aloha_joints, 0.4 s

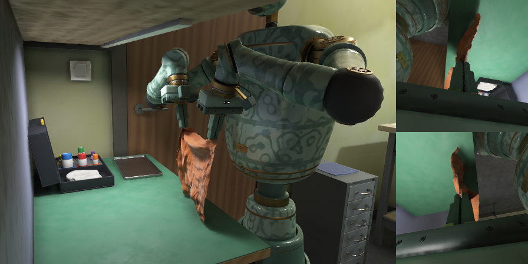R joints 58 35 -51 137 122 -126 46, 320 -83 239, 2 34 -94, -100 6 0, 2. L joints 76 46 -70 136 117 -101 25, 326 97 240, 0 -34 -94, 100 -6 2, 2. Torso joints 363. Base. Camera 764 761 404, -50 -85 -19, -86 50 3
[1.318, 0.799, -1.215, 2.371, 2.034, -1.761, 0.429, 0.02, 1.005, 0.614, -0.893, 2.396, 2.123, -2.204, 0.797, 0.02, 0.363, 0.000, 0.000, 0.000]

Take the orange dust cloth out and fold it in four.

[1.326, 0.821, -1.204, 2.375, 2.054, -1.758, 0.418, 0.00, 1.031, 0.606, -0.902, 2.399, 2.149, -2.197, 0.808, 0.03, 0.362, 0.000, 0.000, 0.000]
